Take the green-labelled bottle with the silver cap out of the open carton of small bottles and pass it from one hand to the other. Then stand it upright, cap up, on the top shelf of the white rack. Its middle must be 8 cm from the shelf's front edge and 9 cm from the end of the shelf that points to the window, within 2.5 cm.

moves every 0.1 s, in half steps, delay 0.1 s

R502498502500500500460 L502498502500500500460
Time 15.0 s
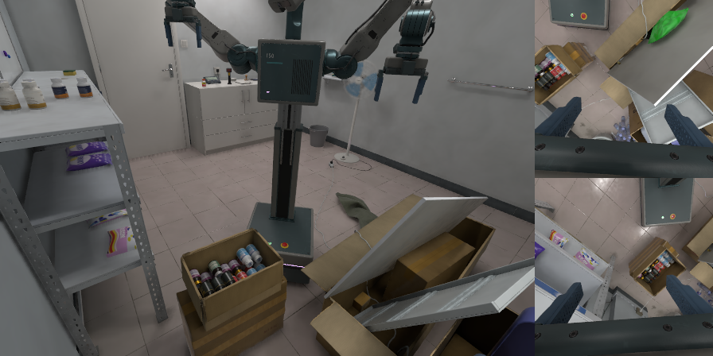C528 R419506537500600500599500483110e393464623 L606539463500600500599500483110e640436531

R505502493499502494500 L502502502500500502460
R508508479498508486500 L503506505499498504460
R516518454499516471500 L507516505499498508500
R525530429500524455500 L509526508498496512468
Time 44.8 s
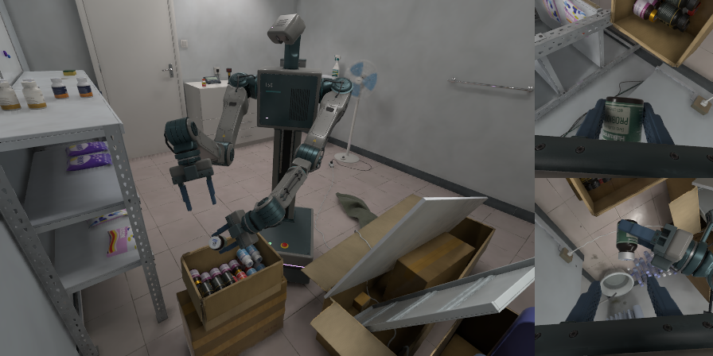C528 R456606403525591468595482524060e455602496 L462641405422563503546560434046e543600486

L478416488463516516500
L481430495471514513500
L486448498478510510500
L494466499
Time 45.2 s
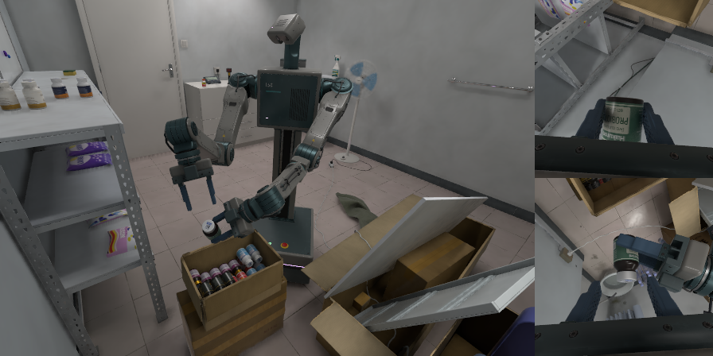C528 R456606403525591468595482524060e455602496 L458628403417556499535549420046e542600486

hold
hold
hold
hold
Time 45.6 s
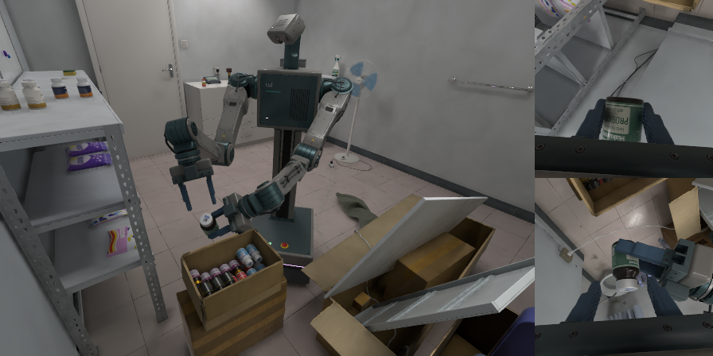C528 R456606403525591468595482524060e455602496 L458626402416555498533546417046e542600486

hold
hold
L502498502
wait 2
L502496502
hold
L502496502
hold
R502498500
R507510495 L502496502
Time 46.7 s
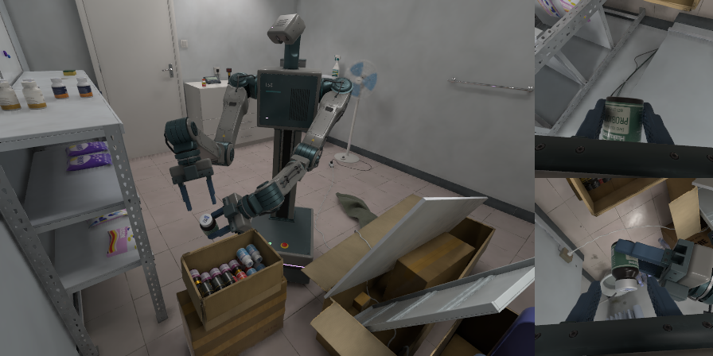C528 R456606403525591468595482524060e455602496 L458626402416555498533546418046e542600486

R512526490500500502500
R519548483
R524564478
R522564478
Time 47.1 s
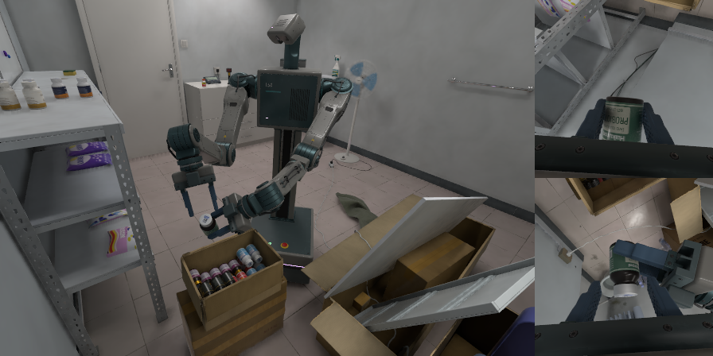C528 R458613400524592468596483524060e458604497 L458626402416555498533546417046e542600486

R518554481
R512534490
hold
hold
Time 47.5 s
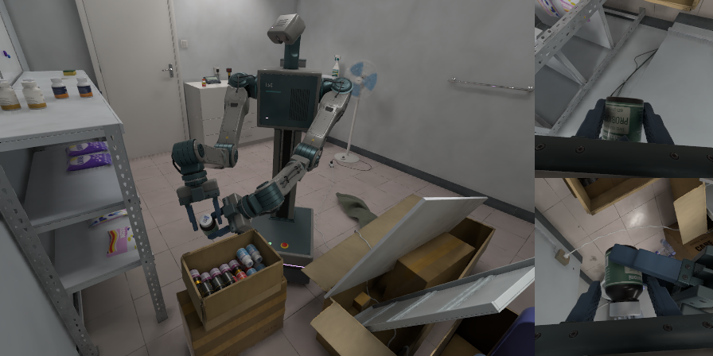C528 R460620397524592468596483524060e459605497 L458626402416555498533546418046e542600486

hold
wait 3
R502494502
hold
hold
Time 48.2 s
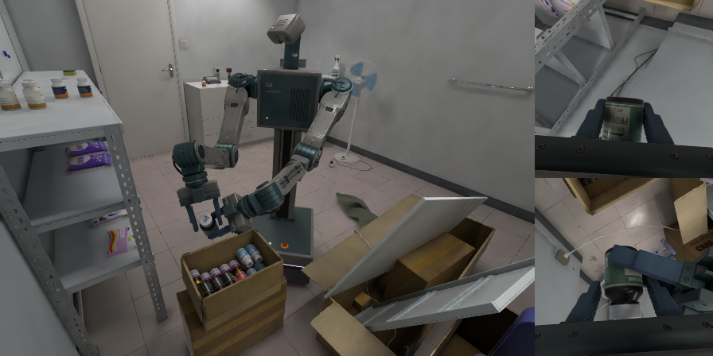C528 R460620397524592468596483524060e460605497 L458626402416555498533546418046e542600486

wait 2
R502496500500498500460
R502496500500498500460
R500496502500500500460
hold
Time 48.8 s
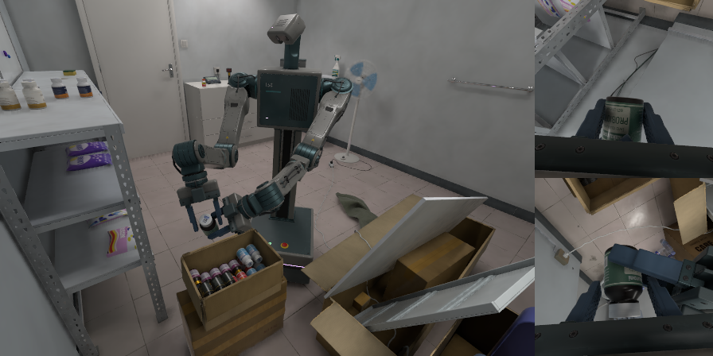C528 R460620397524592468595483525052e459605497 L458626402416555498533546418046e542600486

R502498502500500500460
R502498502500500500490
R502498502500500500490
R502496502500500500490
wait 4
L502496502500500500530
hold
hold
hold
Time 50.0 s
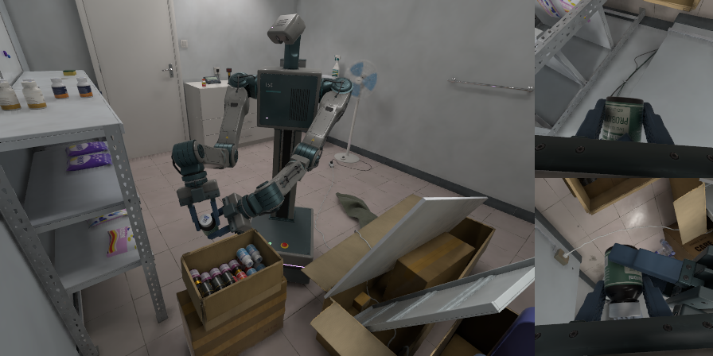C528 R460620397525592468595483524046e459605497 L458626402417555498533546417046e542599486

hold
hold
hold
hold
R495492503500502502500 L509498506
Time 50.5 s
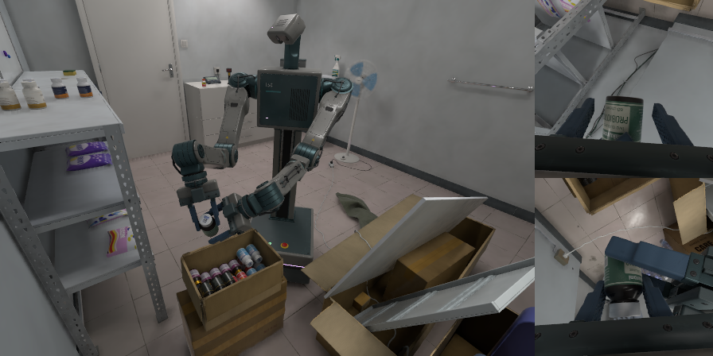C528 R460620397525592468595483524046e459605497 L457626402417555498533546418076e542599486

R483482505498504502500 L520498512
R462464509496506501500 L539500519
R437442513494510501500 L560500529
R417424520493512503500 L575502536
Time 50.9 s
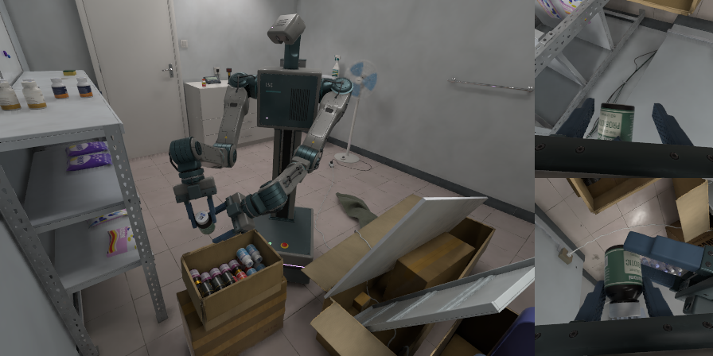C528 R455616398523591466596484522046e456604498 L463626404417555498533546418076e544605489

R404412526491514505500 L584502539
R399406531491516505500 L579502536
R398402535489518504500 L564502530
R398400539489518504500 L543500522
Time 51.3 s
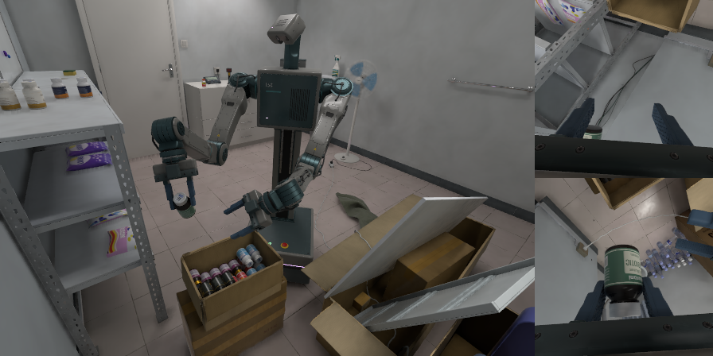C528 R438601402518590459598487514046e445602498 L475627410417555497533546418076e549616496

R399402543487516504500
R400402547487516506500
R404400550485516505500
R407400555485518505500
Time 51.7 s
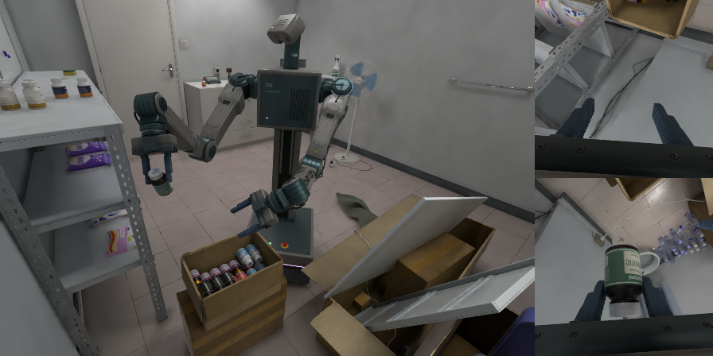C528 R422586409511587451599490505046e432598501 L478627411417555498533546418076e550618497

R409400557485518505500
R410400561484518507500
R411402566484518507500
R413404570483518507500
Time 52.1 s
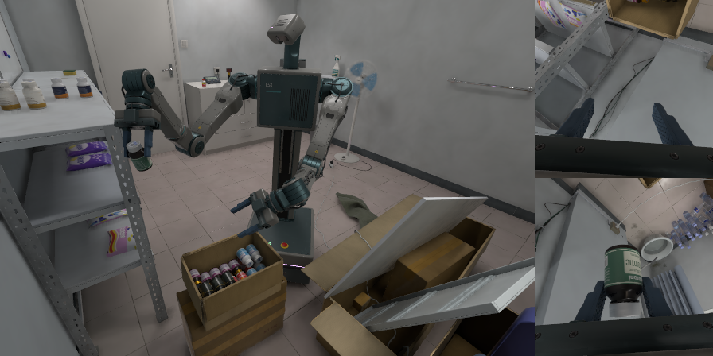C528 R406570419502582443600494496046e419594506 L478627411417555498533546418076e550618497

R412404574483518507500
R411406576480518509500
R411410580480518509500
R410416582480520509500
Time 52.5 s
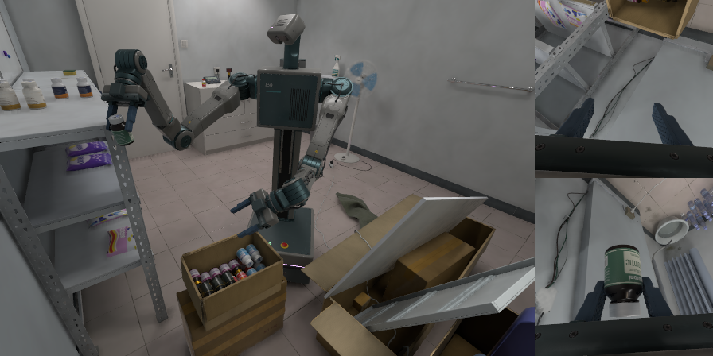C528 R391555431493575435599497486046e405589514 L478627411417555498533546418076e550618497

R410422586479520506500
R405430587479522506500
R401438590481522507500
R397454591483524505500
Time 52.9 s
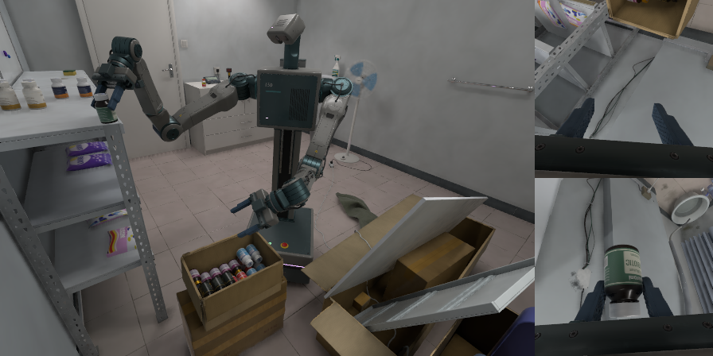C528 R375543445482567428597499474046e390584530 L478627411417555498533546418076e550618497

R392472593485524503500
R390490592489526502500
R388508592495526503500
R400526586502524502500
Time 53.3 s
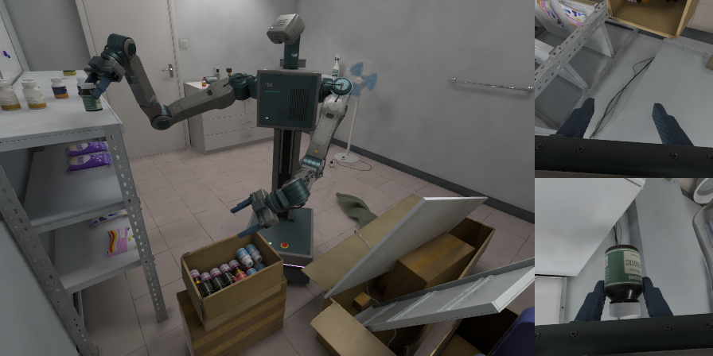C528 R357541459470562427592498460046e376578555 L478627411417555498533546418076e550618497

R416538574506522501500
R439542556506516501500 L504498501
R463538536506510501500 L504498501
R482532521
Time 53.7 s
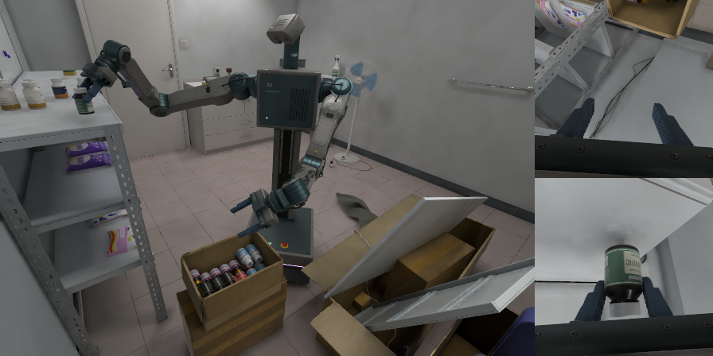C528 R344548469462564433587500451046e370570577 L478627411417555498533546417076e550618497

R494524511
R499520506500502500500
R503516505
R504512503
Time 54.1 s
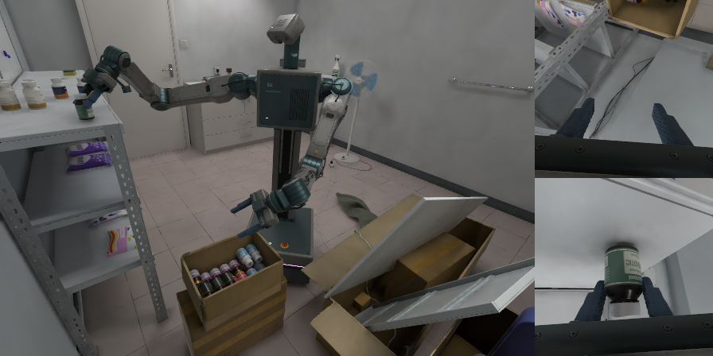C528 R343553470461564434587500450046e369566583 L478627411417555498533546418076e550618497

R504506503
hold
hold
hold
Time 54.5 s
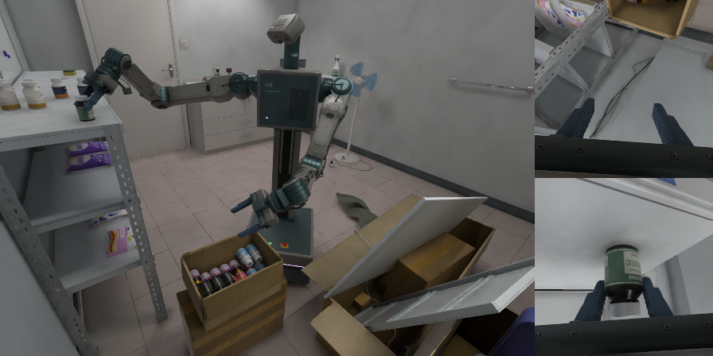C528 R343553470461564434587501450046e369565584 L478627411417555498533546418076e550618497

hold
hold
L500498500
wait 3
R502502502500500498538
hold
hold
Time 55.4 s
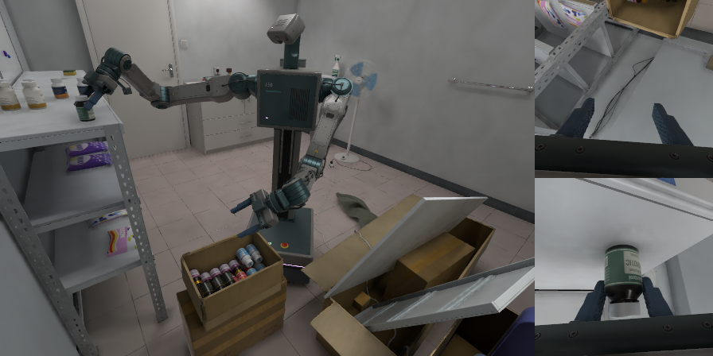C528 R343553471461564434587500450046e369565584 L478627411417555498533546418076e550618496

hold
R504498503
hold
R505494505
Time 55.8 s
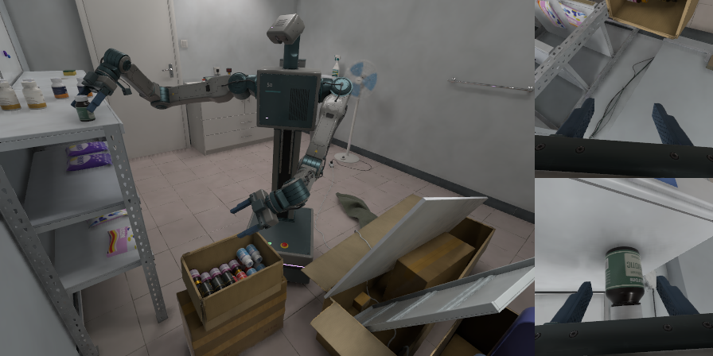C528 R343554470462564434586500450084e369565584 L478627411417555498533546418076e550618496

R510486512500504500500
R519476522500508500500
R534458538500516500500
R547442553500522500500
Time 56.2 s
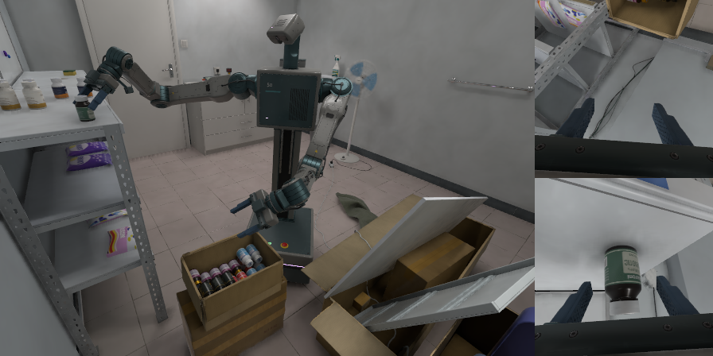C528 R345551473459565435584500446084e369563586 L478627411417555498533546418076e550618496

R558430563500528500500
R560428565500528500500
R551440556500524500500
R537456541500518498500
